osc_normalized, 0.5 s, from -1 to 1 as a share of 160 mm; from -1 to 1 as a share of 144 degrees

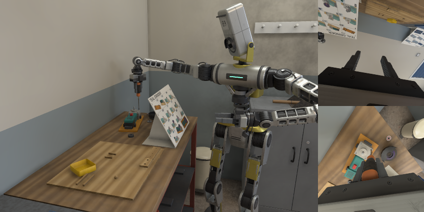R 175 -683 207, 0 -1 -100, -98 18 0, 29. L 409 47 216, 50 -87 0, 87 50 0, 60. Base. Camera 1433 539 584, -74 -61 -27, -63 77 -1

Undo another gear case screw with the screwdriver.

[0.005, 0.001, 0.001, 0.002, -0.004, 0.434, 1.00, 0.000, 0.000, 0.000, 0.000, 0.000, 0.000, -0.09, 0.000, 0.000, 0.000]
